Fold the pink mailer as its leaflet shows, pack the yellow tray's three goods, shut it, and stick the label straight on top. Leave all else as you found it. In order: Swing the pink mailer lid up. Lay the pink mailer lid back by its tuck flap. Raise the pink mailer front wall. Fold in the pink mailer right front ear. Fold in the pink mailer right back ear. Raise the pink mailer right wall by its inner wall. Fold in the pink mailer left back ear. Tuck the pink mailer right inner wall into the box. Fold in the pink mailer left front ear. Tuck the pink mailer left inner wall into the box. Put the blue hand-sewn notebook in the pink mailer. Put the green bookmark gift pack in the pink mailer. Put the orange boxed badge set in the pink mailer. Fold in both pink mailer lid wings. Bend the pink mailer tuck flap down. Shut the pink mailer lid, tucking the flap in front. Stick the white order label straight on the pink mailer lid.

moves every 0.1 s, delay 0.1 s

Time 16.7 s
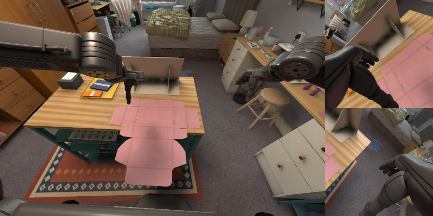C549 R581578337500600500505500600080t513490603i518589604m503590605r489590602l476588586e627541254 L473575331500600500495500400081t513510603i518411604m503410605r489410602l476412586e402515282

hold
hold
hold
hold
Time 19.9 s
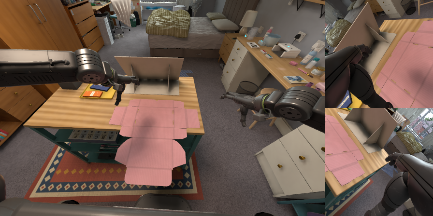C549 R572600325491599511464487592080t513469589i518610590m503611591r489611588l474605570e631552240 L465589342499600499452499412081t513531589i518390589m503390591r489389588l474395570e392529281

R485543474507476505500 L481528521501525500500
R485543474507476505500 L482528521501526500500
R485543474507476505500 L482528521501526500500
R485543474507476505500 L482529521501526500500
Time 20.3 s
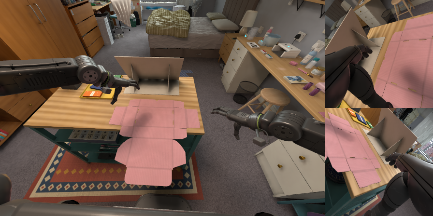C549 R567614317482597514441478578080t513469589i518610590m503611591r489611588l474605570e631556235 L459599349499600499429499429081t513531589i518390589m503390591r489389588l474395570e390537282

R485543474507476505500 L482529521501525500500
R486543475508477505500 L482529521501525499500
R487543477508477505500 L482528521501525500500
R489539480508481505500 L485524518501523500500
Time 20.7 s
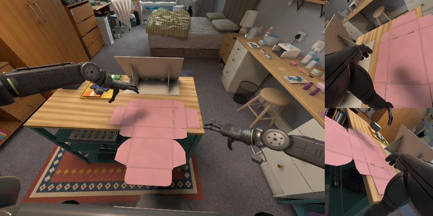C549 R562628309472595515424469557080t513469589i518610590m503611591r489611588l474605570e631558237 L453608356499600499412499452081t513531589i518390589m503390591r489389588l474395570e392546286

R490533485507485506500e496520512 L488520515501519500500
R491529488507488507500e496527505 L490517512501516500500
R492527489506490508500e495534498 L490515510501514500500
R492528490506492510500e493541492 L490515510500514500500
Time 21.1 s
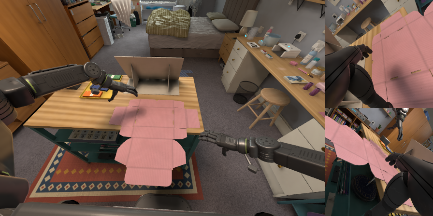C549 R559639304463592517418460540080t513469589i518610590m503611591r489611588l474605570e630563241 L449615361499600500404499472081t513531589i518390589m503390591r489389588l474395570e396553291

R494529491505494511500e490546488 L490516511500514500500
R496531492505496512500e488547487 L490516512500514500500
R496536492506496515500e482553487 L492523513500515501500
R495542491507495518500e474562488 L495534515501518501500
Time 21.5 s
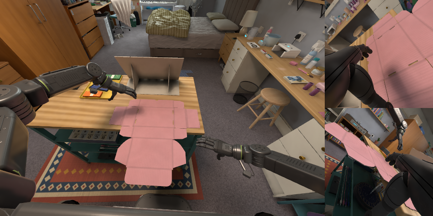C549 R556648302451585519421447531080t513469589i518610590m503611591r489611588l474605570e627577238 L446621365499600500401499488081t513531589i518390589m503390591r489389588l474395570e402558296

R494538492507496516500e473555490 L504547512500516501500
R496525494e481536494 L515557507500511500500
R498511496502499504500 L518549501
L514532498
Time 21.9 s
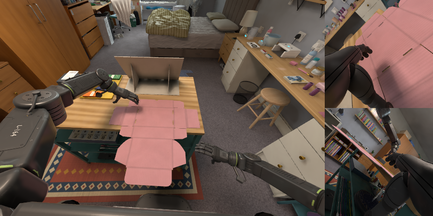C549 R554659300437575522429433524080t513469589i518610590m503611591r489611588l474605570e620594235 L447636369499600499400499504081t513531589i518390589m503390591r489389588l474395570e415567303

R499500498
R499499499500500500500
hold
hold
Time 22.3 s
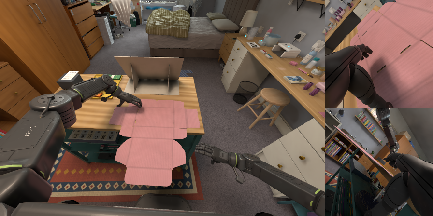C549 R554659300437574522430433524080t513469589i518610590m503611591r489611588l474605570e619595235 L450641369499600500400499505081t513531589i518390589m503390591r489389588l474395570e420572304

hold
hold
L499498498
R499499498
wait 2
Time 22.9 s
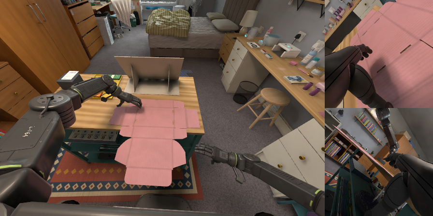C549 R554659300437574522430433524080t513469589i518610590m503611591r489611588l474605570e619595235 L450641369499600500400499504081t513531589i518390589m503390591r489389588l474395570e419572304

hold
R497520502501499503500e482525501 L500508498
R493539505502499506500e464546502 L500516498
R480546506502499507500e452556502 L500523498
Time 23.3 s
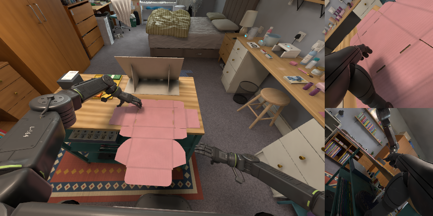C549 R554662300435573522431432523080t513469589i518610590m503611591r489611588l474605570e619596235 L450642369499600500400499505081t513531589i518390589m503390591r489389588l474395570e420572304

R466539505502500506500e451550501 L499523499
R454524504e457539497 L500521499
R448511503501502501500e464530493 L499517498
R446502504500502500500 L500514498
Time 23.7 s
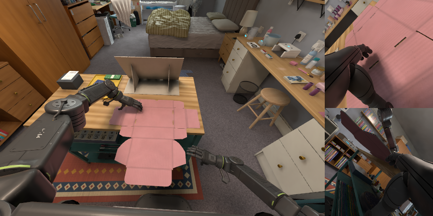C549 R543673302430568523435427521080t513469589i518610590m503611591r489611588l474605570e604613235 L450650369499600499400499505081t513531589i518390589m503390591r489389588l474395570e425577305

R446499504500503500500 L500511498
R446498504
R446498504500502500500
R445498504500502500500
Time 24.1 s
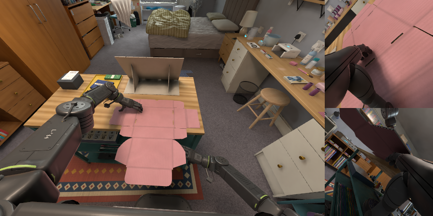C549 R525674304431568524436427523080t513469589i518610590m503611591r489611588l474605570e595619234 L450653369500600500400500504081t513531589i518390589m503389589r489389588l474395570e431581306

R448497504500502500500e478512507 L501503499
R462498502e485508506 Lm500501502
R479498501501501500500
Lm500502503
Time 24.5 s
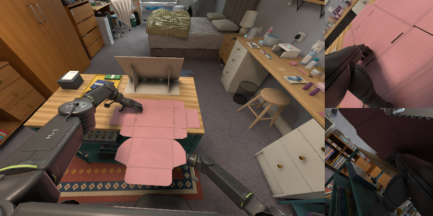C549 R510673305431568525436427524080t513469589i518610590m503611591r489611588l474605570e588623236 L450653370501600500400501504081t513531589i518390589m504388589r489389588l474395570e432581306

L501503498500501502500
hold
Lm500503503
hold
Lm500503504
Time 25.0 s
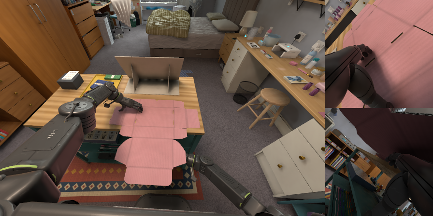C549 R509673305431568526436427524080t513469589i518610590m503611591r489611588l474605570e587624236 L450652370501600500400501505081t513531588i518390589m503388590r489389588l474395570e433581306

Rm501500499 Lt499500501
R501500500
Lm500504503
Lt498500500m500504503
R501500500
Rm499501500
hold
Lt498499500
